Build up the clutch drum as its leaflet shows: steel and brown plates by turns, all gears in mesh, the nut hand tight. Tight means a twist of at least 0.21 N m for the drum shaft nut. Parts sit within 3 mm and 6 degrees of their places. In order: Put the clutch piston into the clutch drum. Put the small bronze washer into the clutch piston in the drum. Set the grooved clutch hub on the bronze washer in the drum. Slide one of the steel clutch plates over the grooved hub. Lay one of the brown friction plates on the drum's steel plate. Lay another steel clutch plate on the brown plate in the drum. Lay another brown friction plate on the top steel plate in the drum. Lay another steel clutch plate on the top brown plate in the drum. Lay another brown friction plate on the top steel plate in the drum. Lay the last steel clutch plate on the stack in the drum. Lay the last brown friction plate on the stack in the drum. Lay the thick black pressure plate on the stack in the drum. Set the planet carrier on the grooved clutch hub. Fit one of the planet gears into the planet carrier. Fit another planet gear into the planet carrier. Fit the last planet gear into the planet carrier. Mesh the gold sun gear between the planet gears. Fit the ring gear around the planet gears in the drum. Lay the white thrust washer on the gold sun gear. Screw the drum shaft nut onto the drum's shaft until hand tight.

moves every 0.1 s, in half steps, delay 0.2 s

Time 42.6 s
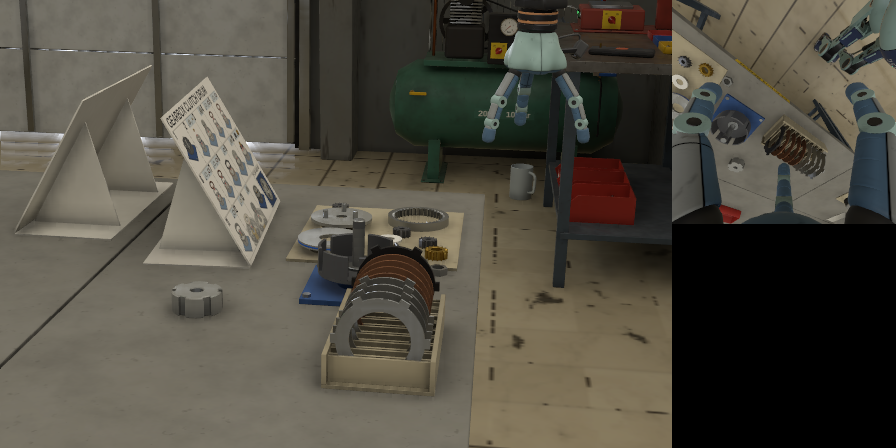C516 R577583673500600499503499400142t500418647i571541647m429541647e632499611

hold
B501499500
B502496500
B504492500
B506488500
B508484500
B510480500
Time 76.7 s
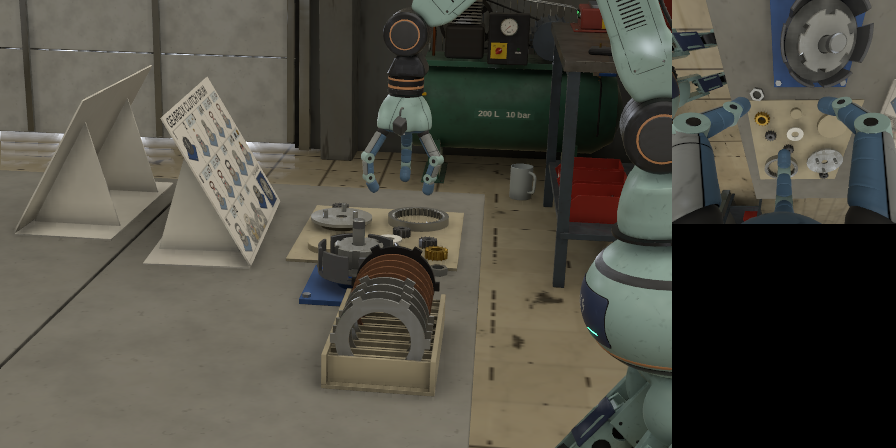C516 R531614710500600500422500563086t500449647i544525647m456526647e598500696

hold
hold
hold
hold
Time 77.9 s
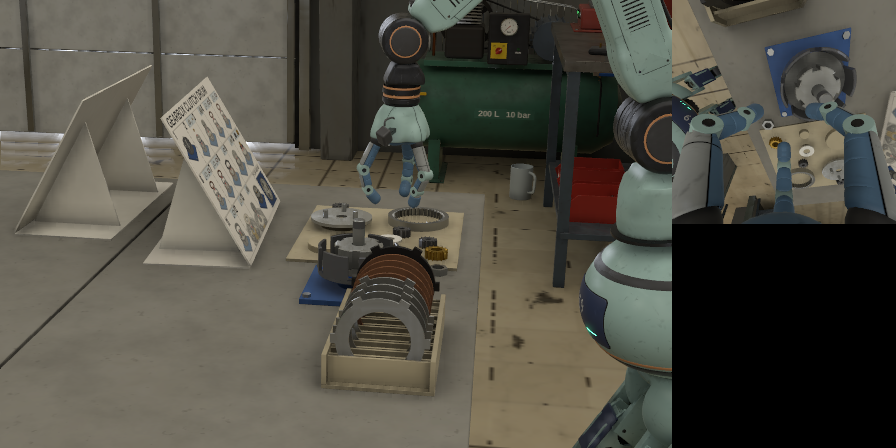C516 R528614686500600501438500578053t500467647i530517647m470518647e597500691

R484498365497536499500t500506500i489494500m511493500
R483498368496536500500t500506500i494497500m505497500
R483498368497536502500t500502499i498499499m502499499
R483498368498536501500t500509497i491495495m508495495
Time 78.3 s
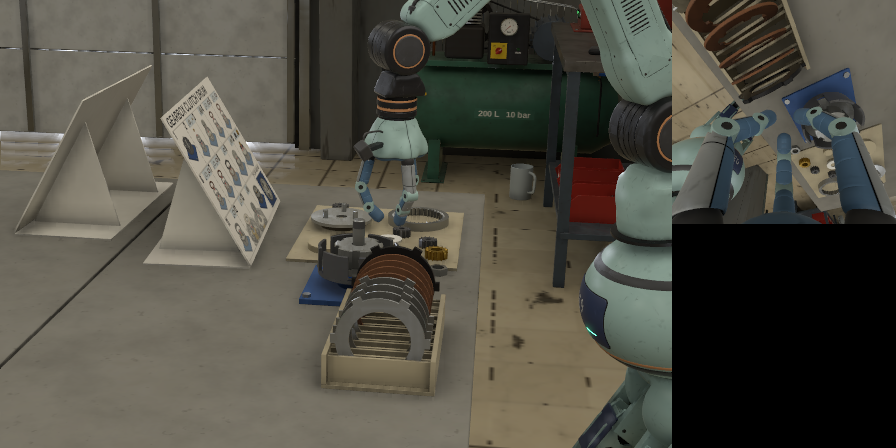C516 R525614658500600501460499592023t500482647i517510647m482510647e591503683

R484498365497536499500t500501500i499499500m502499500
R482500366496536500500i500500501
R484500372497534502500
R486502383498532501500
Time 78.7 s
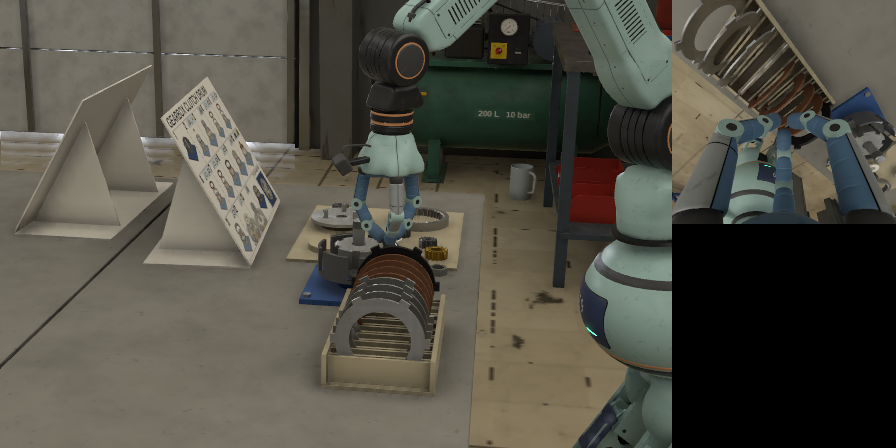C516 R522613629501600501486499599009t500488645i510506645m489506645e584509671

R488510398498526501500
R490520422498518501500
R493524450498510501500
R495524473
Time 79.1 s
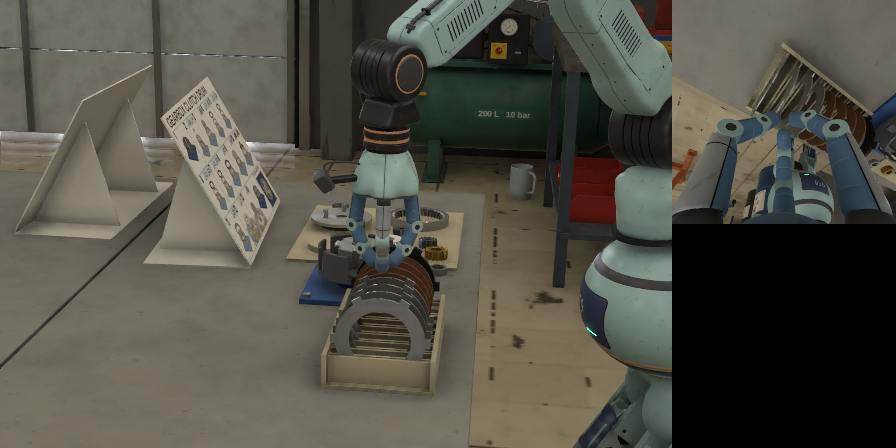C516 R519614604500600501510499600014t500485647i513507647m487508647e578518657

R497514488
hold
hold
hold
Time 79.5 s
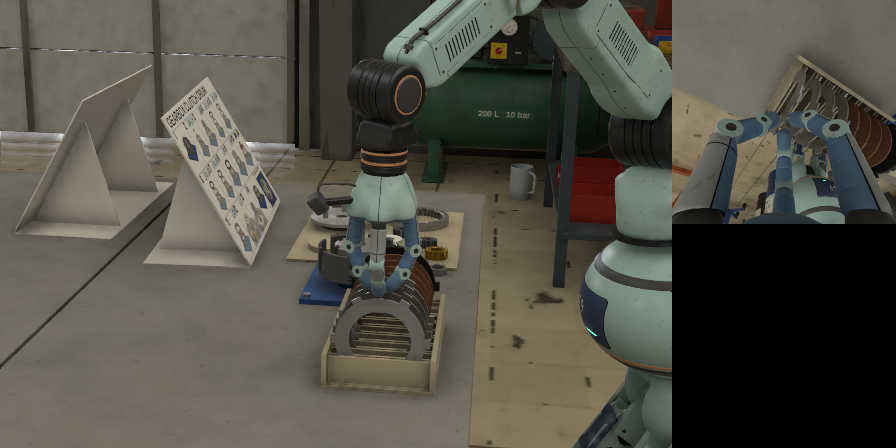C516 R518618596500600500514500599014t500485647i513507647m487508647e576523651

hold
R503514505500502500500
R507530508
R506532506
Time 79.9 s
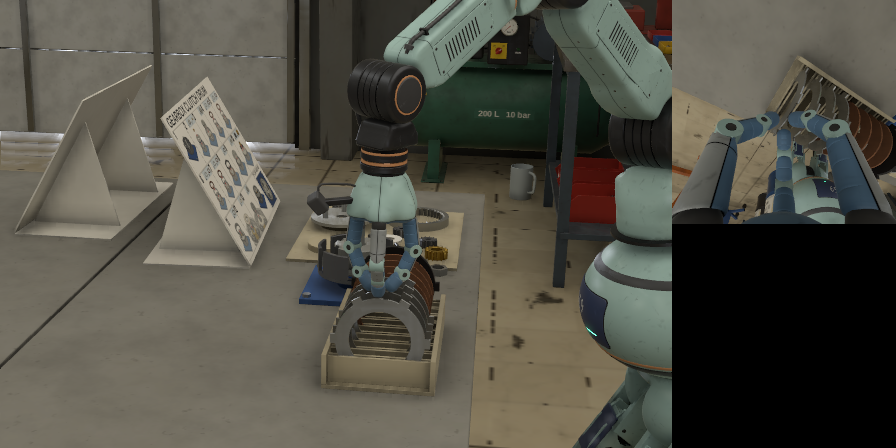C516 R518618596500600500514500599014t500485647i513507647m487508647e576523652

R501528502
R500516500
hold
hold
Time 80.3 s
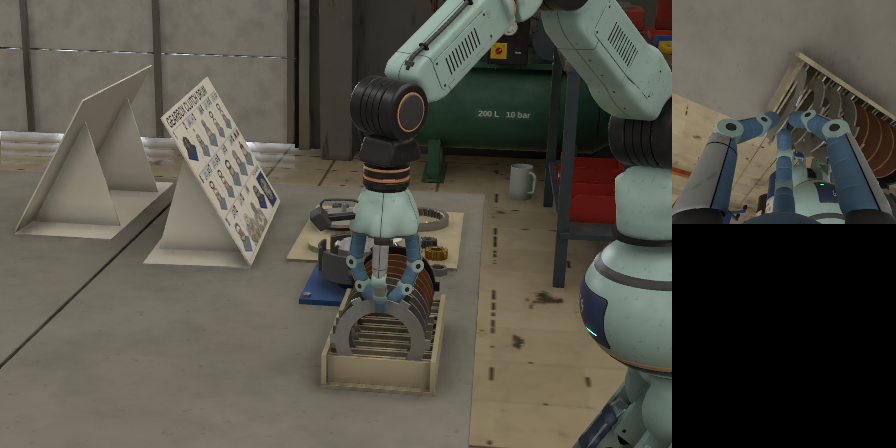C516 R519624597500600500515500599015t500485647i513508647m487508647e575524651

R500500500
Rt500511498i499499500m502499500
Rt500514496
hold
Rt500512494m501498499
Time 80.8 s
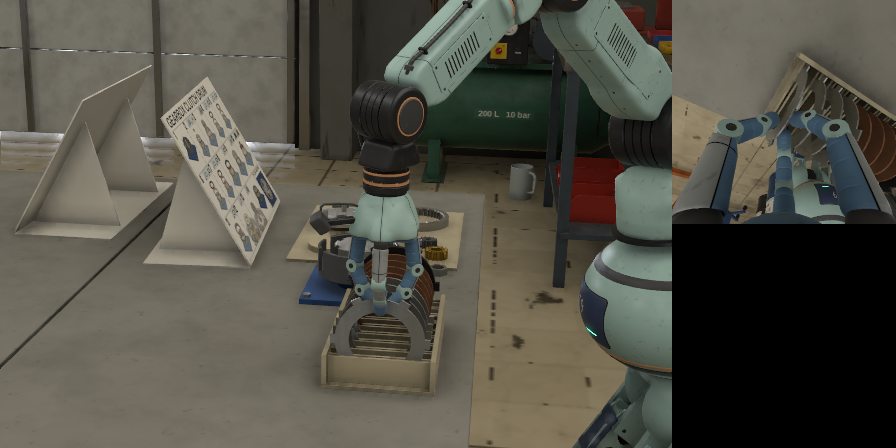C516 R519625597500600500515500599013t500487646i513508647m487508647e575524651

Rt500513493i498496499m502496499
Rt500513493i498494498m502494498
Ri497491497m502491497
Ri497489496m503488495
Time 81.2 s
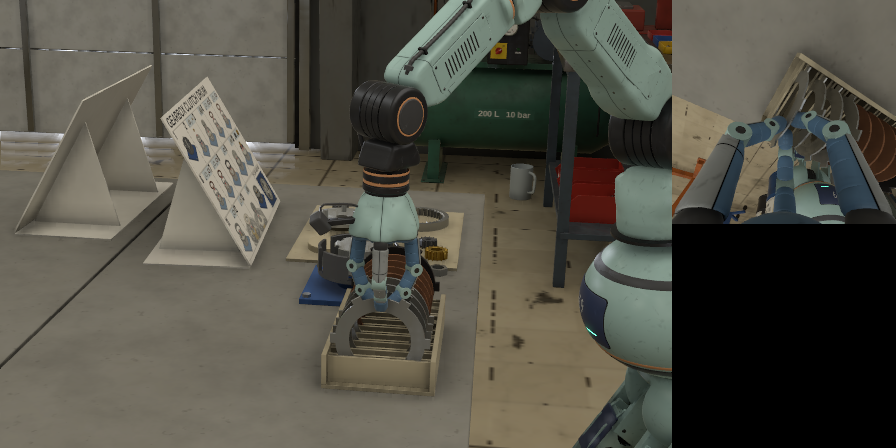C516 R519625597500600500515500599008t500495645i512510647m488510647e575524651

Ri497487496m503486495
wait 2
R500478500
R500452500
R500418500
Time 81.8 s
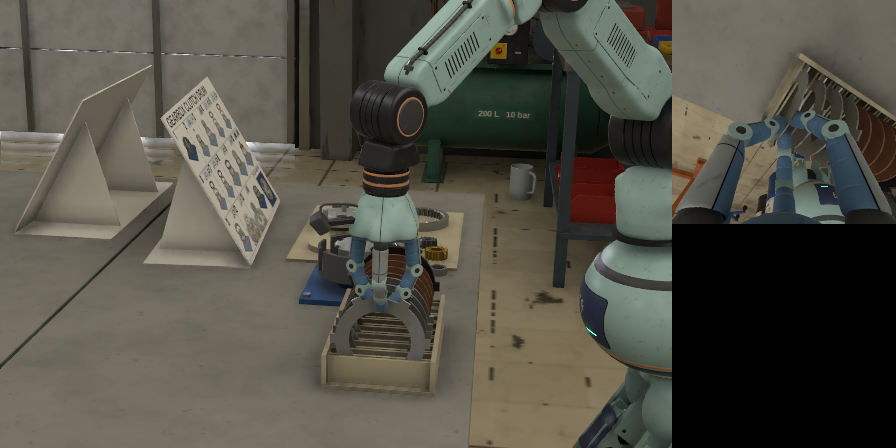C516 R519625597500600500515500599007t500495645i512508647m488508647e575524651

R501390502
R500378512496502500500
R500384528490504503500
R503424571478508511500
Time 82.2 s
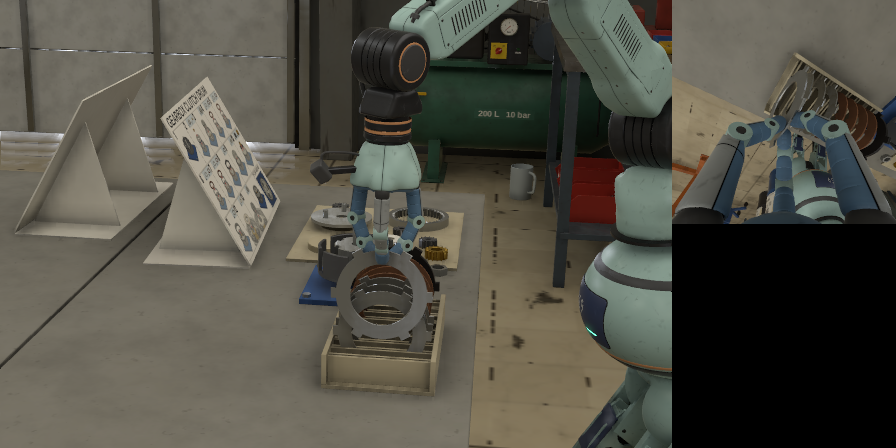C516 R519605597499600499515501599007t500495646i512508647m488507647e579519654

R508470614465512516500
R510498637459516518500
R509508639457518519500
R508516638457516519500
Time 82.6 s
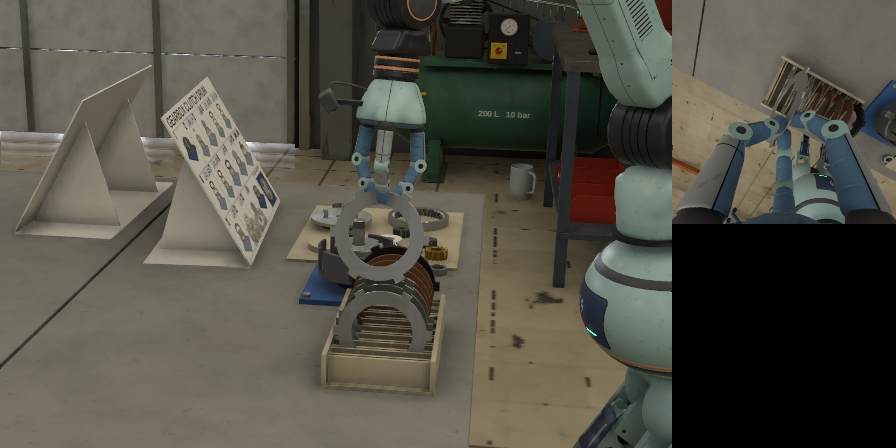C516 R519592615490597480521522595007t500495646i512508647m488507647e590506671

R509522635459516518500
R510528637459516518500
R510534634459516518500
R508538630460516519500
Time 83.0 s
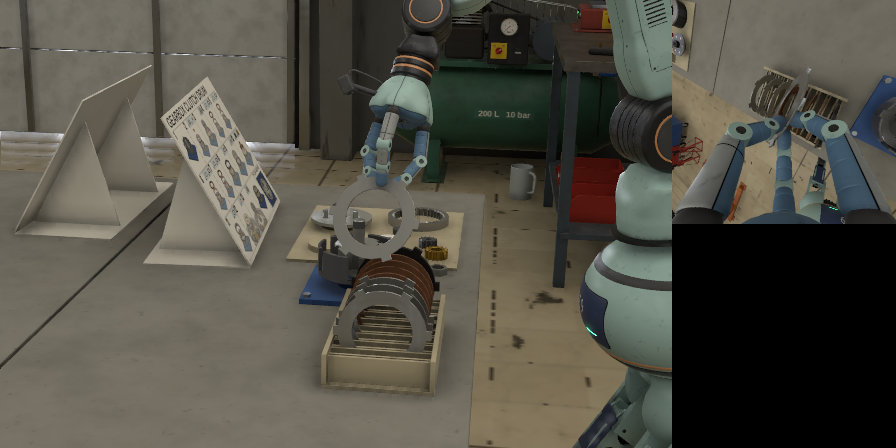C516 R520596643473584452528554579007t500494646i512508647m488507647e607497689

R506540627460516519500
R505546625459516520500
R503552622460516519500
R505554616462516518500
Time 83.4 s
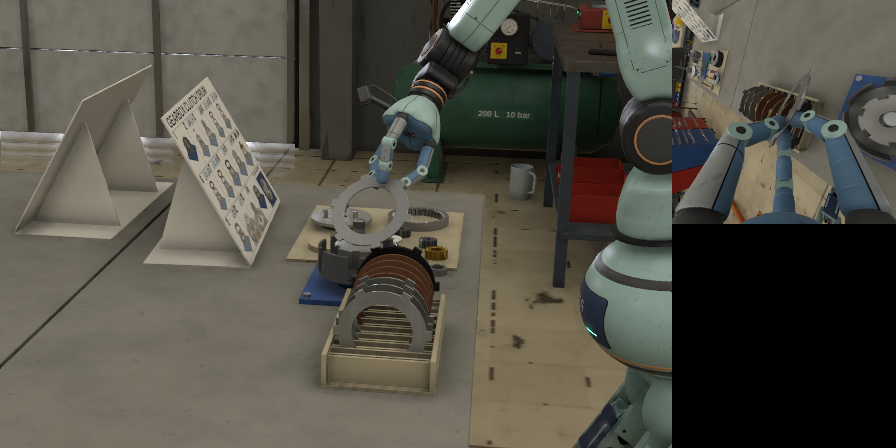C516 R521603671456560434527579555007t500494646i512508647m488507647e603498695

R506556606465514516500
R507556585472510515500
R504554558480506510500
R503546528489504504500
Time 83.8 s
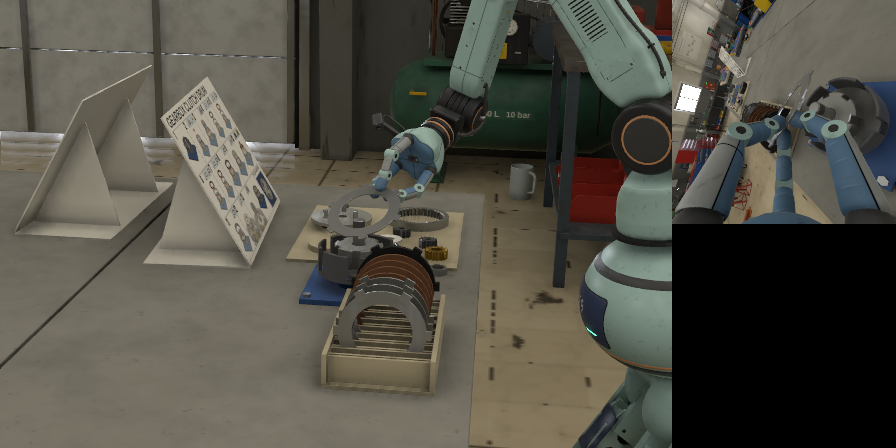C516 R521614696442535426520594528007t500494646i512508647m488507647e583510716

R501534509
R500520500
hold
hold
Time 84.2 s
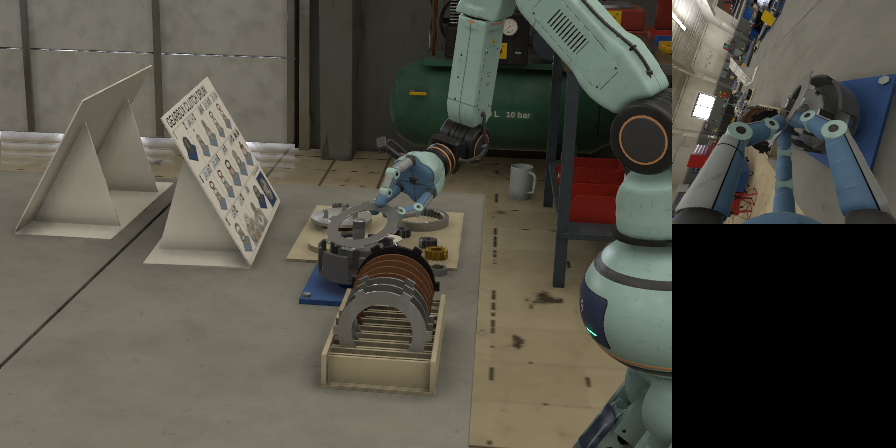C516 R522622702439527426518596521007t500494646i512508647m488507647e574522728

hold
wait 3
R497504499496500505500
R496512500493500511500
R494520501491500512500
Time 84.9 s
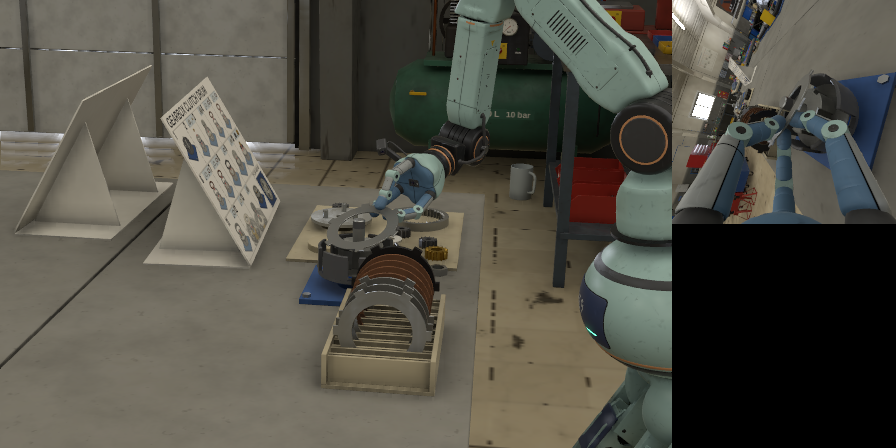C516 R522623702439528426518596521007t500494646i512508647m488507647e573522729

R495524503490500511500
R497526502493500509500
R500524500
R502514499
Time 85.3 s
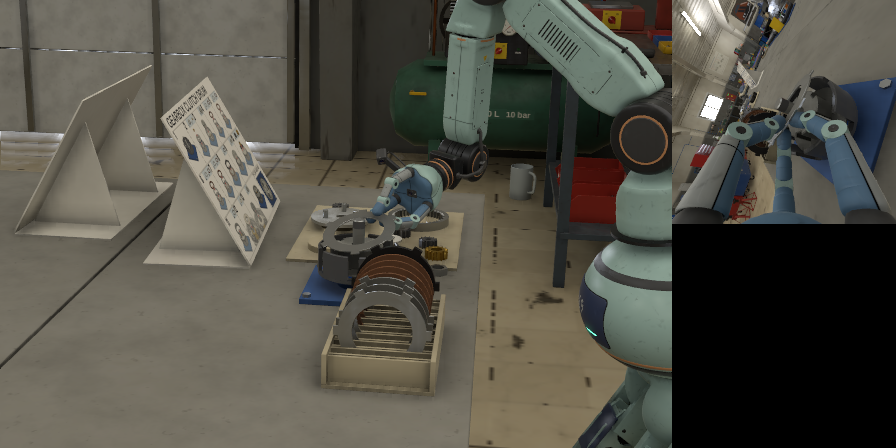C516 R520626702437518424510598515007t500494646i512508647m488507647e568530733

hold
R500500500
hold
Rt500510495i500499500m501500500
Rt500503498m501500500
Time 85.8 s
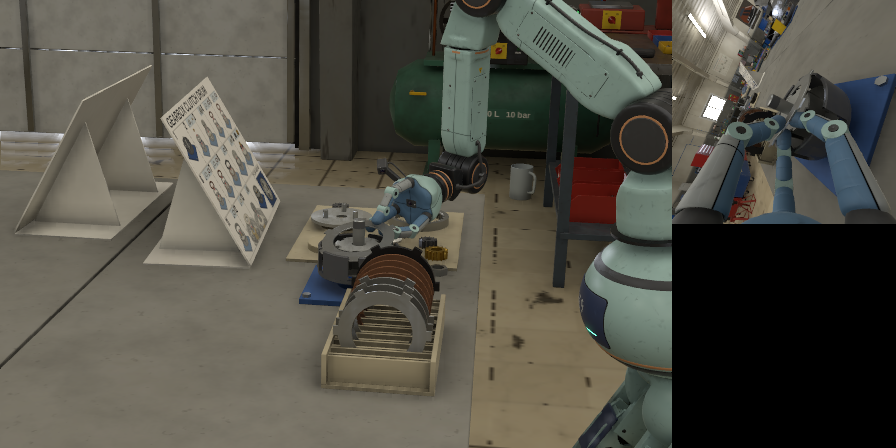C516 R520630702437517424509599514007t500494646i512508647m488507647e566534735

R501498502t500499500i501500500m499500500
R507496508t500496500i503499499m497500499
R514496515t500496500i504500500m496500500
R516496519502500496500i503500500m497500500
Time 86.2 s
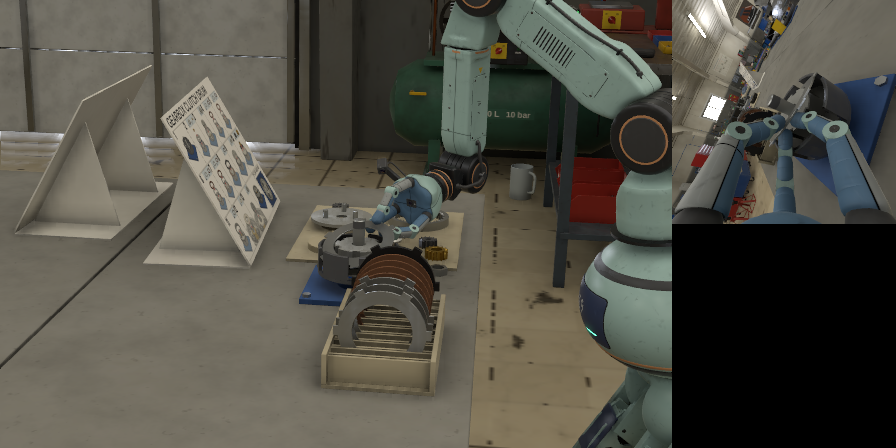C516 R520629702437517424509599514010t500493646i512510647m487509647e566534735

R514494515506500494500t500499500m500499500
R505492504515500486500t500497500i499499500m502498500
R498490497524500478500t500496501i498498500
R493488492530500473500m502499500
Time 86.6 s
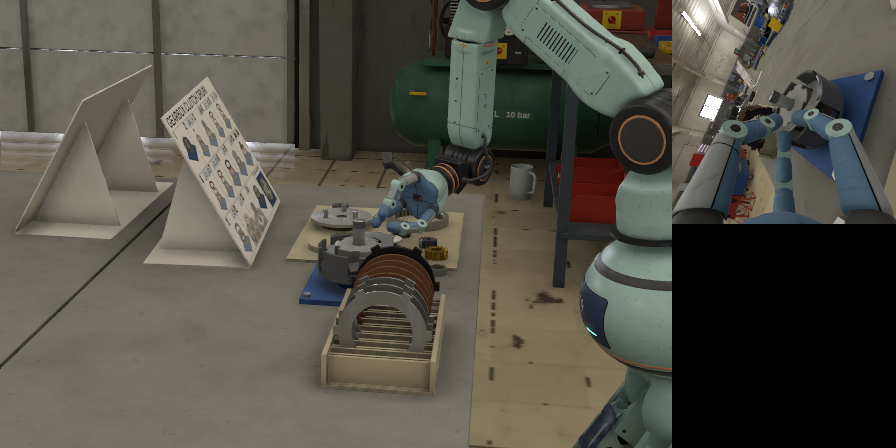C516 R523629705437521425512598518015t500490646i516510647m485509647e569532737

R492488491533502469500i498499499
R488492488534502470500t500499500
R486496485532500472500
R487504487526500477500t500499500
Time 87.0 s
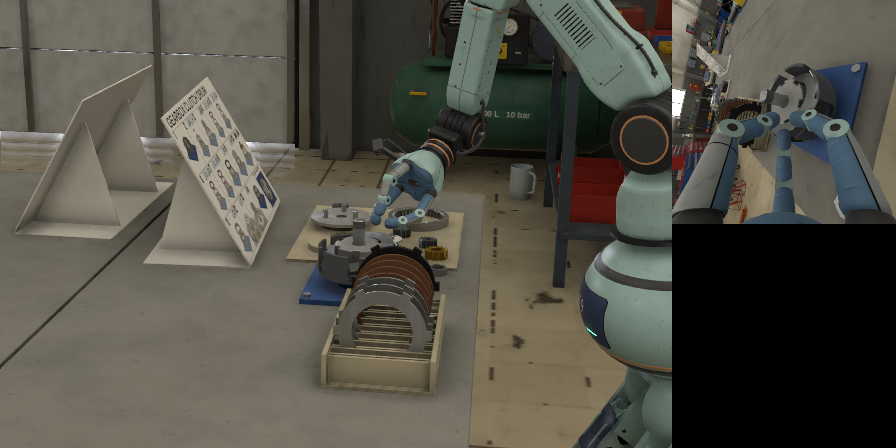C516 R522627704444549433531587538014t500486647i513508647m487507647e577517724

R489512490520502483500
R494520494514500489500
R496518498510500494500
R497494499509500495500
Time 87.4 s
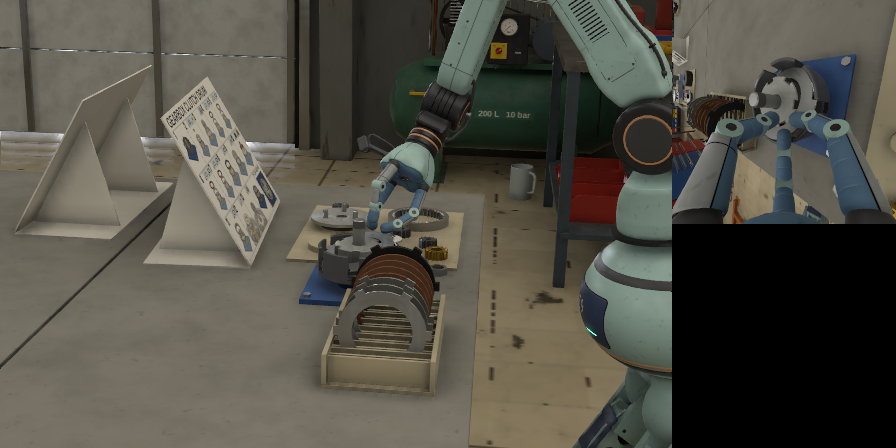C516 R520629701453568444544573552014t500485647i513508646m487507647e582510713

R497460495509498492500
R496424481519490489500
R493406465527480486500
R492426425533476485500
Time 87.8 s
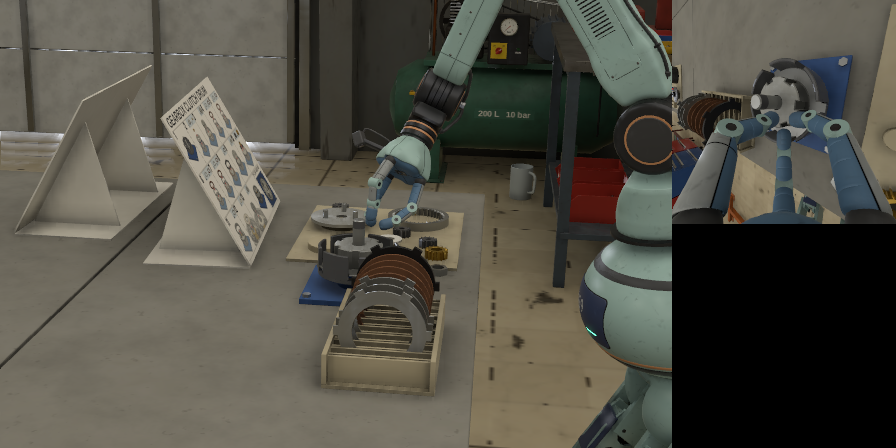C516 R520626700458575448547567558014t500485647i513508646m487507647e585507709

R496464388535474484500
R500486367535474484500
R502494363533474485500
R503496361533474485500
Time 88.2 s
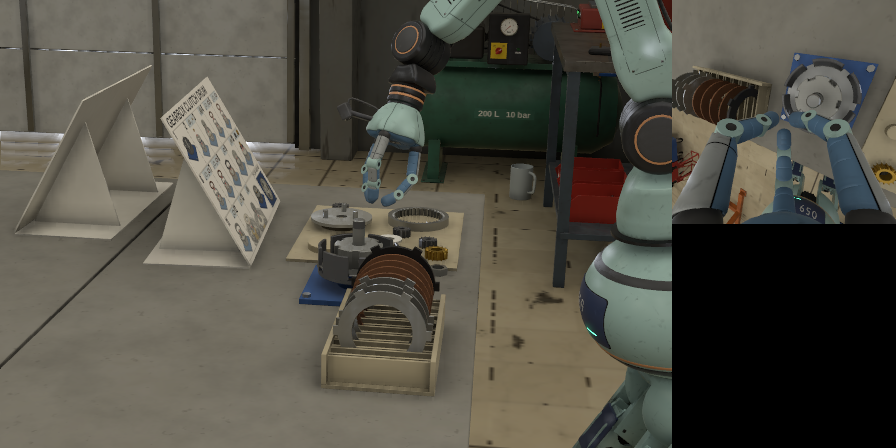C516 R520613682475590463540544580014t500485647i513508646m487507647e598500696

R502498363531476486500
R503498365531476486500
R504502374528478485500
R504510395523482488500
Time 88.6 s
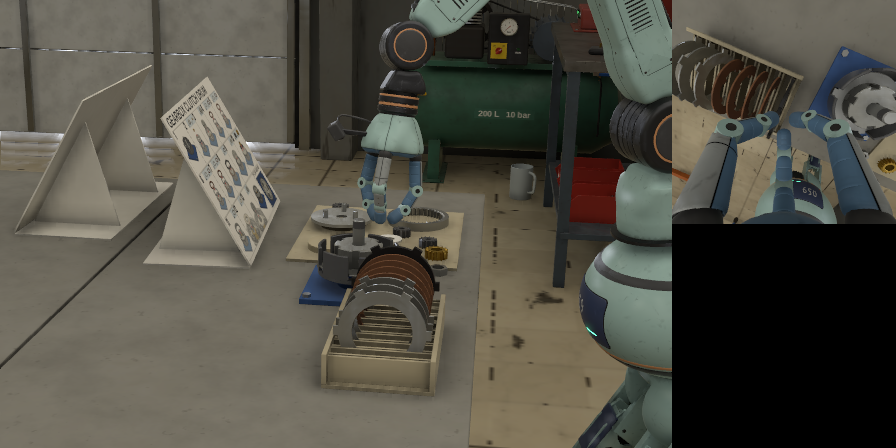C516 R521613653490598484527518595014t500485647i513508646m487507647e595501687

R503520419516486492500
R501524448507492496500
R501524471501498497500
R501514490
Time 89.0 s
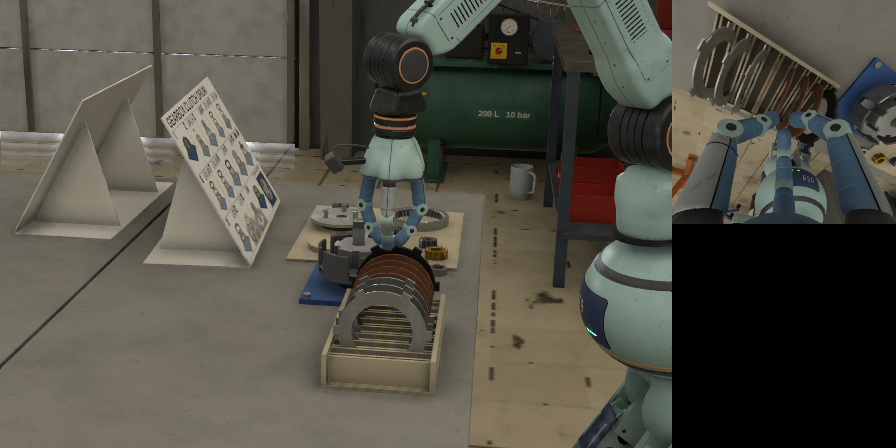C516 R523616633499600500515500599014t500485647i513508646m487507647e586507674

hold
hold
R500500500
hold
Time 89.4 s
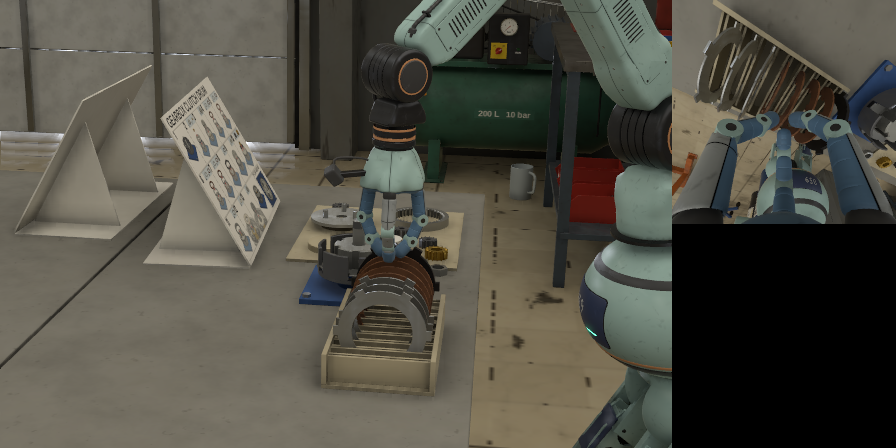C516 R523618631500600500515500599014t500485647i513508646m487507647e584509671

hold
R504518502
R506534506500498500500
R503536505
R501530502
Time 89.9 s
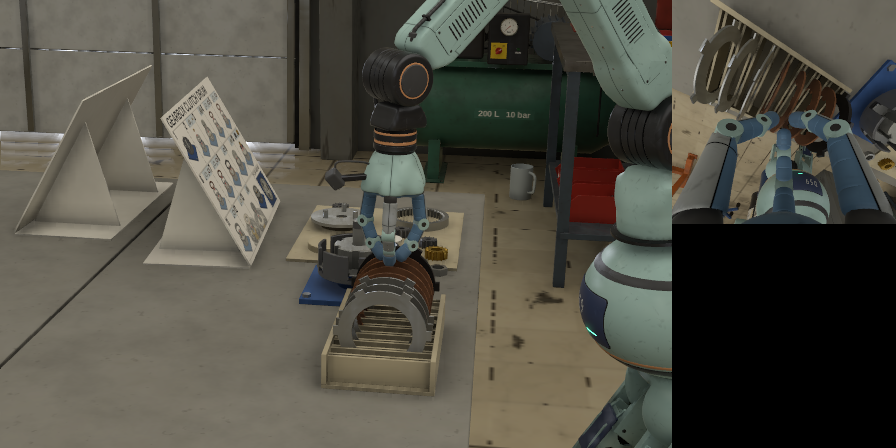C516 R523621631500600500515500599014t500485647i513508646m487507647e583509671

R500518500
hold
hold
Rt500507500i499499500m501499500
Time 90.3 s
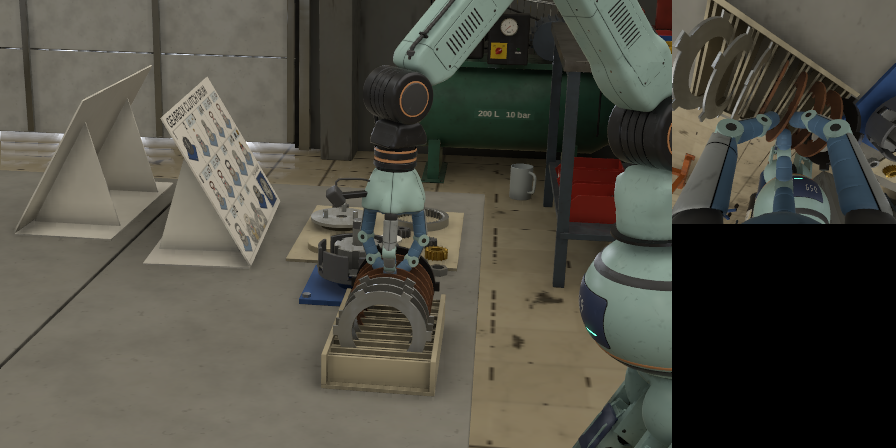C516 R523626632500600500514500599014t500485647i513508646m487508647e581511670

Rt500518495
Rt500516496
hold
Rt500509495i499495500m501496499
Rt500509492i498492499m502493498
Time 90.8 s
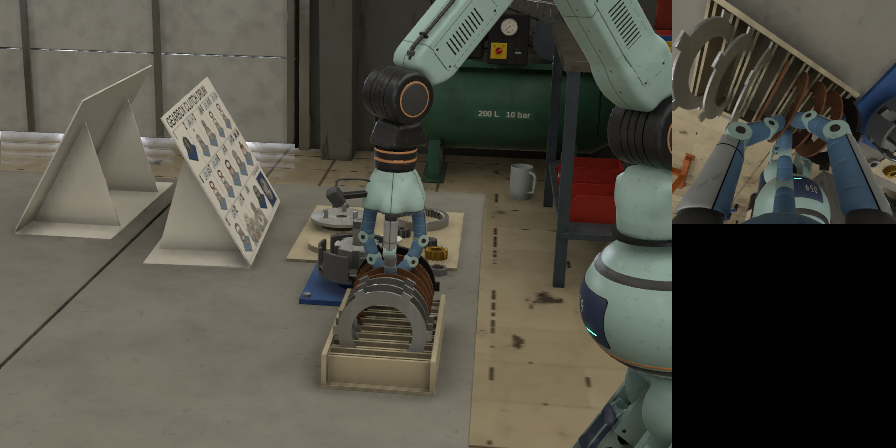C516 R523626632500600500514500599009t500494646i512510647m488509647e581511670

Rt500509490i498489498m502490497
Ri498487497m502487497
Ri498486496m503487496
hold
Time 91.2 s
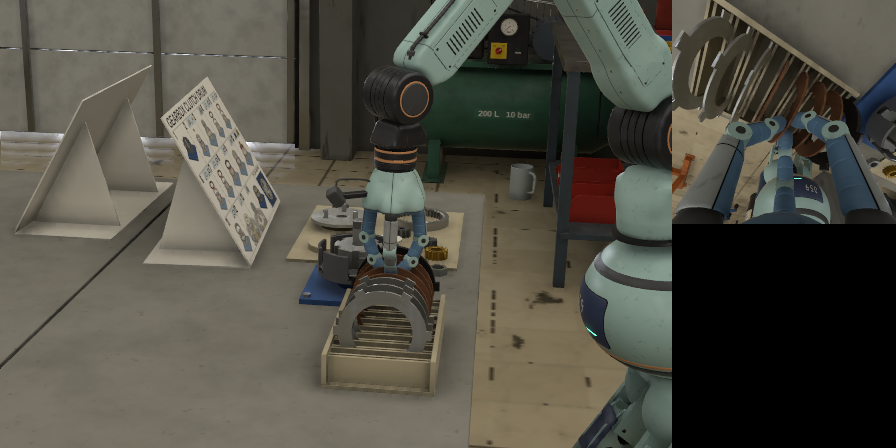C516 R523626632500600500514500599008t500494645i512508647m488508647e581511670

hold
R500480500
R500456500
R502422499
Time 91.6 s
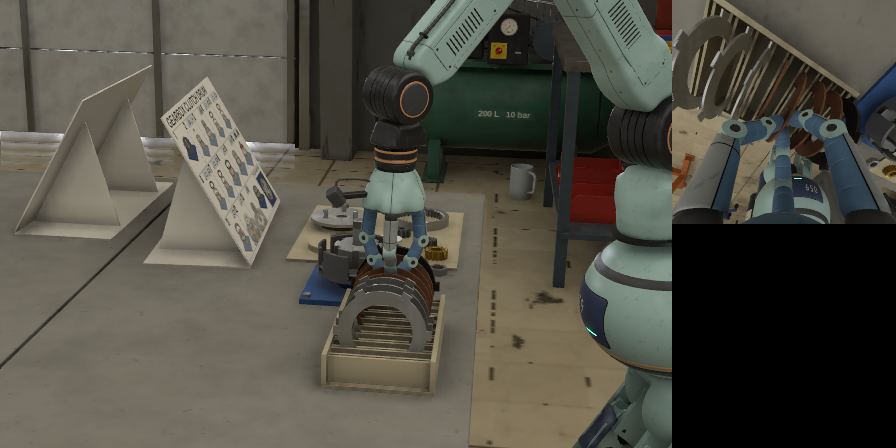C516 R523626632500600500514500599008t500491645i512505647m488505646e581511670

R502396499
R499380503
R500384512497502502500
R500416542482508509500
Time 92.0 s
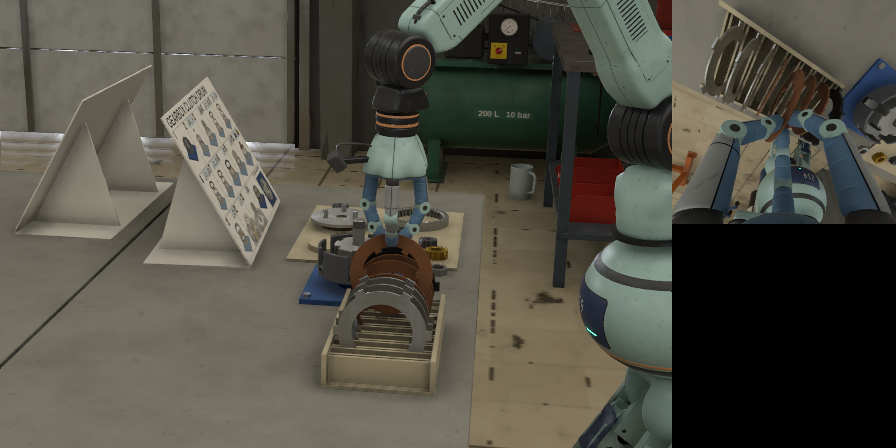C516 R523610632499600500514500599007t500491644i512504647m488505646e588506673

R499454575466514513500
R499488592458516516500
R498504594457516519500
R500516593457516519500
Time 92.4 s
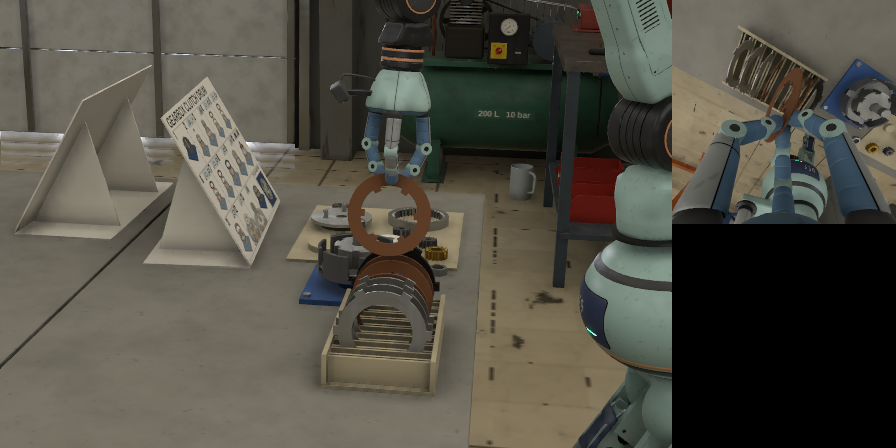C516 R523592640493599486519515597007t500491644i512504647m488505646e600499684

R501522595456516520500
R501526595457516519500
R500530593459516520500
R500536589459516520500
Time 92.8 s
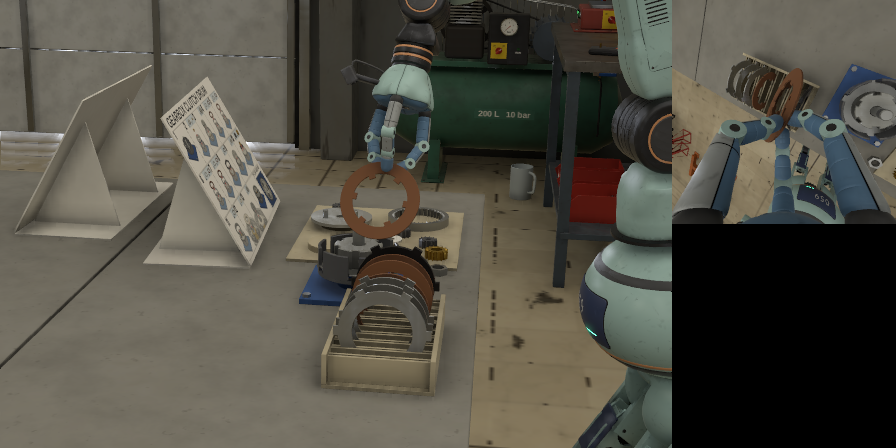C516 R522595659477587456526549584007t500491644i512504647m488505646e611496692

R498542590456516520500
R498546590456516520500
R498552590457516521500
R499558584459516520500
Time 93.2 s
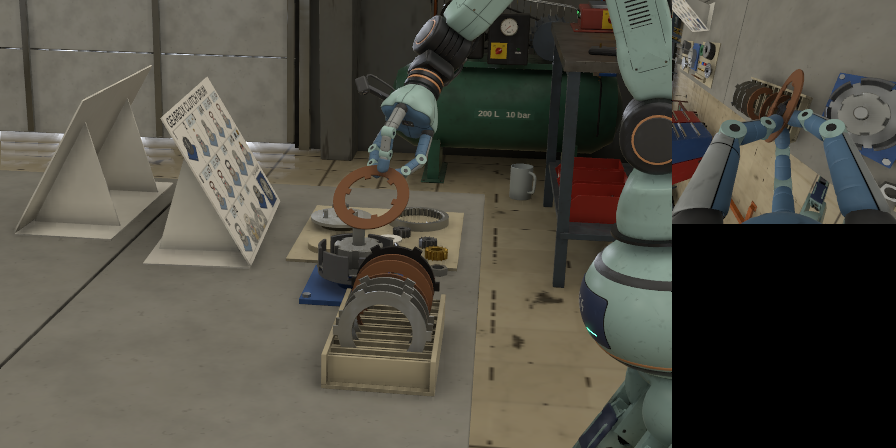C516 R522601678460565435526576560007t500491644i512504647m488505646e602498697

R500560577462514518500
R500558558471510513500
R499556538480508510500
R500544519490504506500
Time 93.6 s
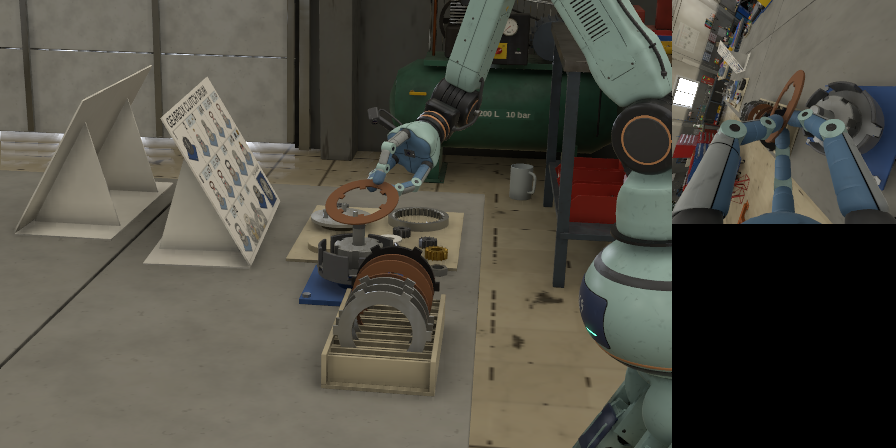C516 R520612696444536425519593530007t500491644i512504647m488505646e582512718

R501532506
R502518499
hold
hold
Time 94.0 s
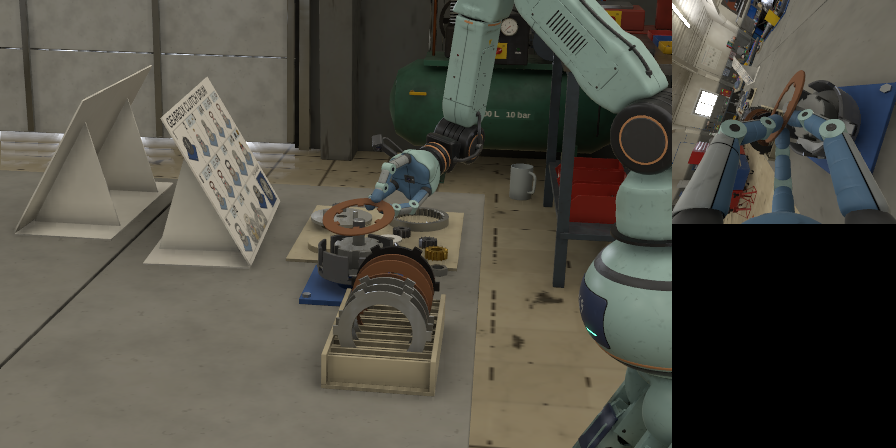C516 R520622702440525424515597520008t500491644i512504647m488505646e573523729

R500500500
R500502500499500498500
R500512500499502498500
R499522498501502497500
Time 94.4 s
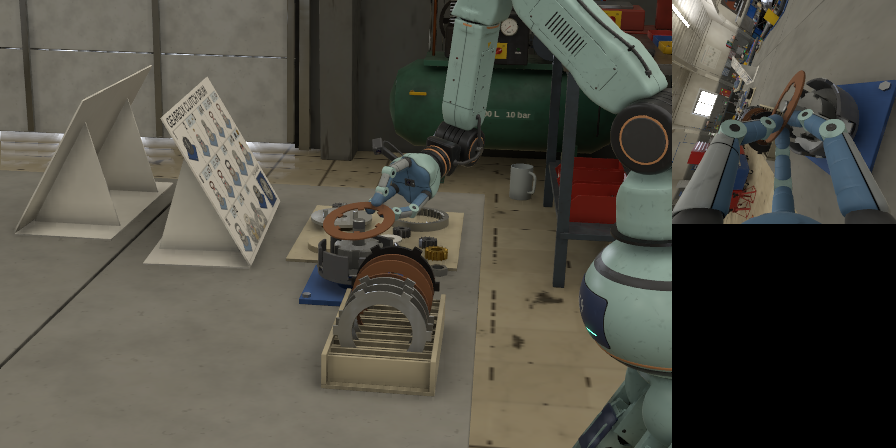C516 R520623702440526424515597521008t500491644i512504647m488505646e572524729

R499528498501502497500
R500528500499502498500
R500526500
R500520500
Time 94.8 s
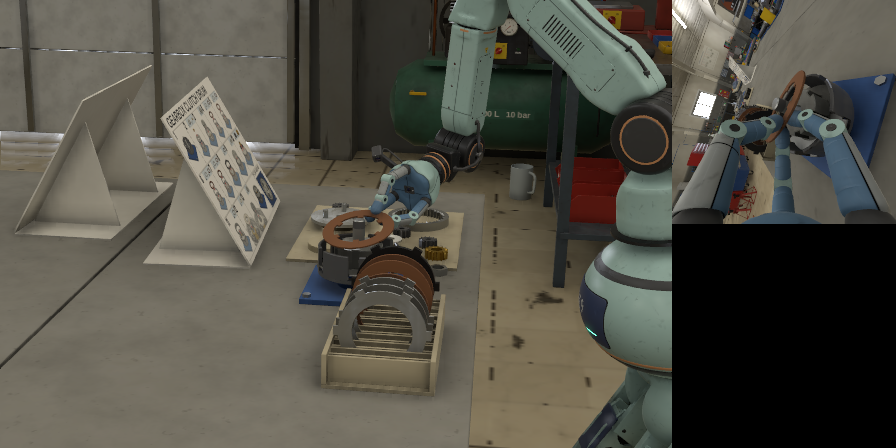C516 R520627702440527425517596521008t500491644i512504647m488505646e570526730

hold
hold
hold
Rt500507496i500501500m500501500
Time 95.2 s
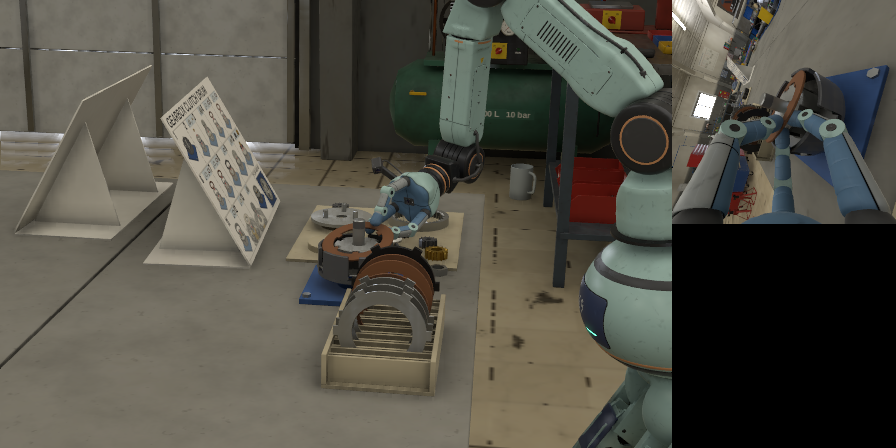C516 R520631702439527425518596520008t500491644i512504647m488505646e568530732

R501498502t500500501i499500500m501500500
R508496509t500498500i502500500m498500500
R515496517502500499500
R516494519504500495500
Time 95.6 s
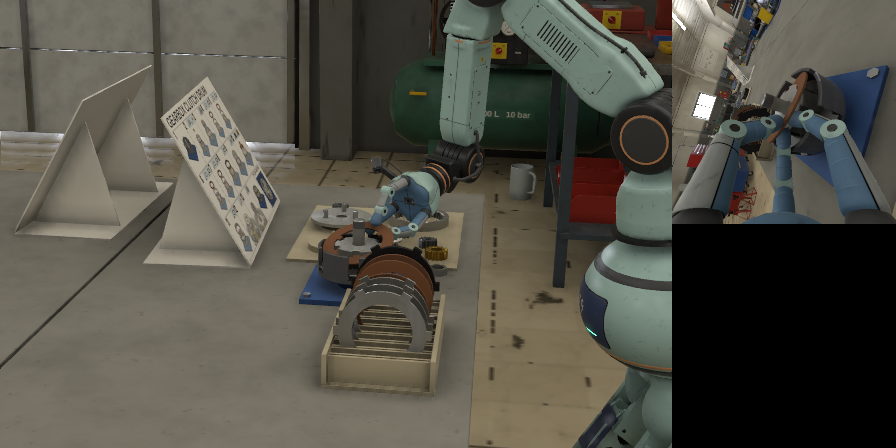C516 R520631702439527425518596520009t500491645i512506647m488507647e568530732

R511492514509500492500
R504486502520500486500t500501500
R496482493529498478500t500499501i500502500m500501500
R490484487535498472500t500497502
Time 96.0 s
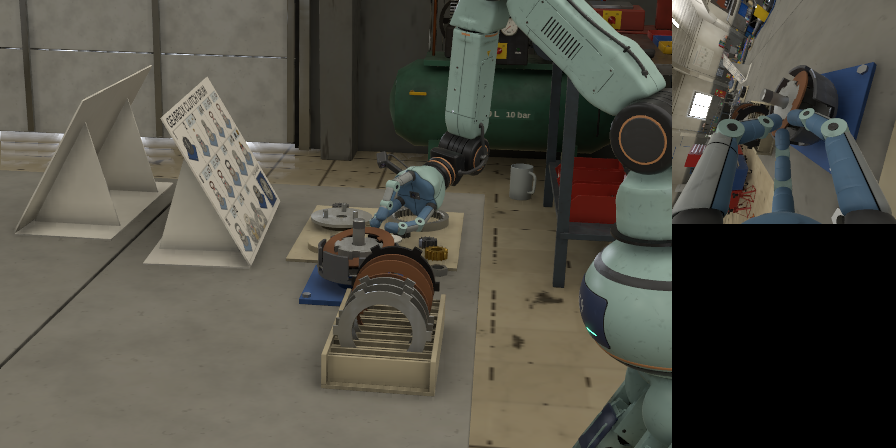C516 R523630705440531426521595523011t500489645i514505647m486505646e572526732

R485490483535500472500m501502500
R485500483531500474500t500497501i499501500
R487510487524500481500m500501500
R491518493516500488500
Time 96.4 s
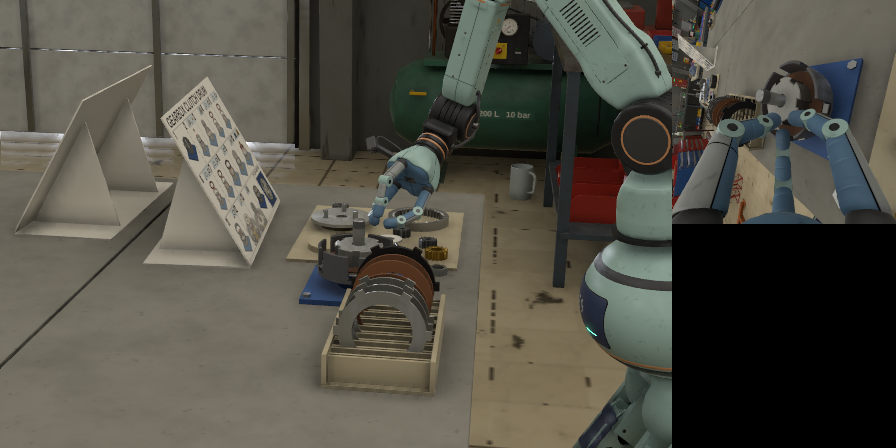C516 R521628703449558436537582544013t500487646i514507647m487507647e580513718

R496520498509500492500
R499494498509500495500
R498462497510498494500
R495426484515492491500
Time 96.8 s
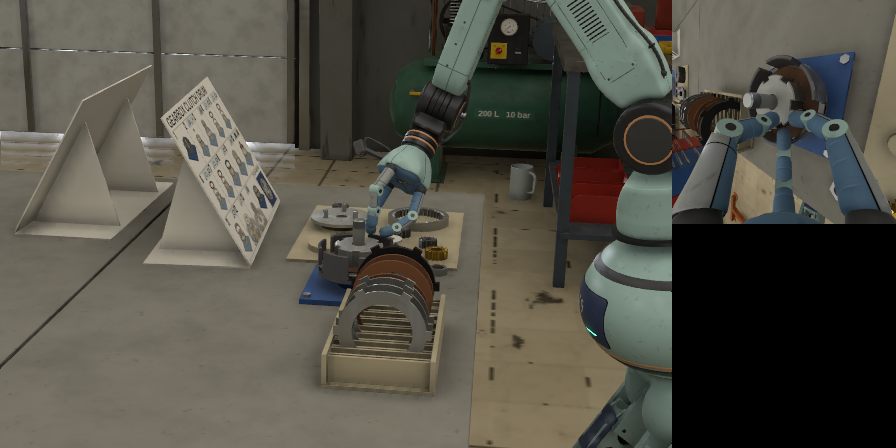C516 R520631701456570444545571554014t500485646i513507647m487507647e581511713

R490406464522486489500
R490428425526484489500
R490462387526482489500
R493486371523480488500
